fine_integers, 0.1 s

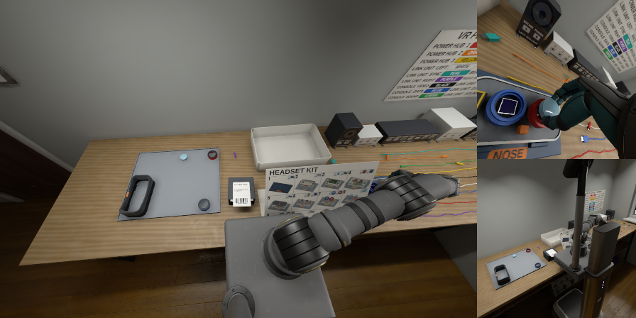R 286 -571 870, 1 0 -100, 87 -49 1, 33, tips 13 15 104, 18 61 105, 3 61 106. Base. Head -5 55. Camera 11 151 1543, 57 -5 -82, -9 -100 0
28619,-57084,87008,27032,15897,62,3331,1252,1538,10410,1829,6130,10543,334,6127,10550,0,0,0,-893,9598

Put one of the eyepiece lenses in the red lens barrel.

28581,-57014,86872,27028,15893,45,1846,1372,2842,10145,1714,5325,10438,353,5646,10431,20,19,0,-894,9596
